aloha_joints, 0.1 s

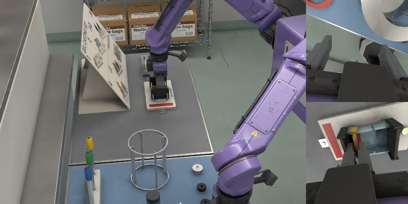R joints 138 12 -33 109 35 -37 -33, 400 -479 58, 0 0 -100, -23 -97 0, 10. L joints 147 -2 -24 91 36 -71 -9, 521 387 225, 0 0 -100, 0 -100 0, 94. Torso joints 691. Base. Camera 851 1001 1046, -23 -79 -56, -95 30 -4
[2.571, -0.028, -0.424, 1.588, 0.626, -1.235, -0.153, 1.00, 2.411, 0.216, -0.573, 1.909, 0.619, -0.638, -0.569, 0.11, 0.691, 0.000, 0.000, 0.000]

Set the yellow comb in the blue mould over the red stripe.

[2.571, -0.028, -0.424, 1.588, 0.626, -1.235, -0.153, 1.00, 2.440, 0.197, -0.587, 1.919, 0.618, -0.666, -0.554, 0.11, 0.691, 0.000, 0.000, 0.000]
